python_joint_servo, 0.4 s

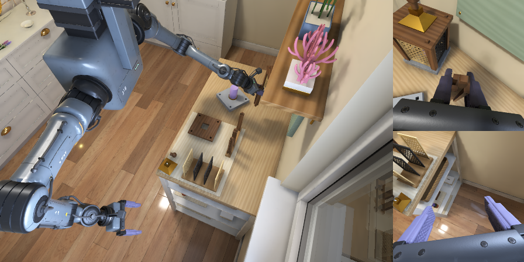R joints -31 116 -70 128 50 -1 -112, 212 -456 1062, 58 24 -77, 37 -93 -1, 94. L joints 22 36 -36 87 4 -57 -120, 649 361 1030, 70 31 -64, 40 -92 0, 26. Torso joints 698. Base. Camera 507 -608 2045, -13 52 -84, 97 23 -2
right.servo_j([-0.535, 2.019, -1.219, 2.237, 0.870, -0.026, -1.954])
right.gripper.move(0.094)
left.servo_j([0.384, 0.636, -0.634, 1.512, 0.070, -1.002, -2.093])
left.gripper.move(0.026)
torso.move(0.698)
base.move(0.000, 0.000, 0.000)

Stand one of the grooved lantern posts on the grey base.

left.servo_j([0.334, 0.686, -0.632, 1.429, 0.190, -1.025, -1.997])
left.gripper.move(0.000)
